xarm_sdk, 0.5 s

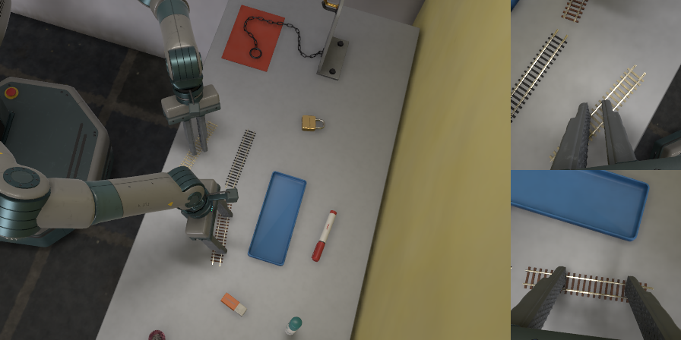R 729 -385 17, 37 -1 -93, -2 -100 0, 81. L 636 -175 19, 18 -33 -93, -88 -48 0, 17. Camera 725 -851 1456, 4 40 -91, 99 12 9
right.set_servo_cartesian([729.4, -384.7, 17.4, 179.9, -21.6, -0.9])
right.set_gripper_position(536)
left.set_servo_cartesian([636.0, -175.4, 19.3, -179.9, -21.9, -61.2])
left.set_gripper_position(115)

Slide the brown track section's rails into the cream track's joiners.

right.set_servo_cartesian([639.1, -377.0, 8.3, 179.8, -19.0, -11.3])
left.set_servo_cartesian([636.4, -175.0, 7.3, -180.4, -21.3, -60.9])
